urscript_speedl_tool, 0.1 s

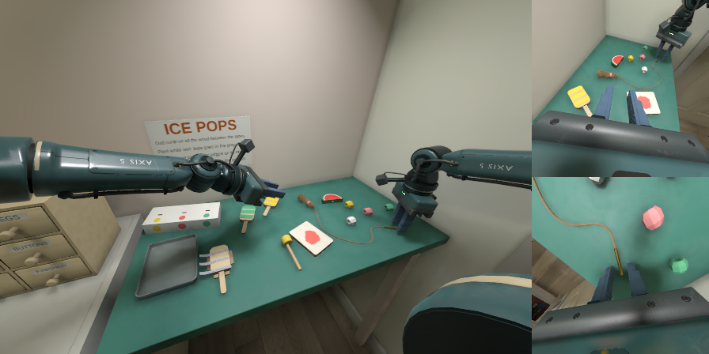R 398 376 398, -1 100 1, 18 -1 98, 26. L 30 261 405, 76 48 44, 46 9 -89, 26. Base. Camera 400, 0 48 88, 100 0 0

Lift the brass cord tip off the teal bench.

speedl(in_tool([-0.013, -0.003, 0.020, 0.00, 0.00, 0.00]), a=5) # right
rq_move(195) # right
speedl(in_tool([0.000, 0.000, 0.000, 0.00, 0.00, 0.00]), a=5) # left
rq_move(195) # left
set_base([0.000, 0.000, 0.00])
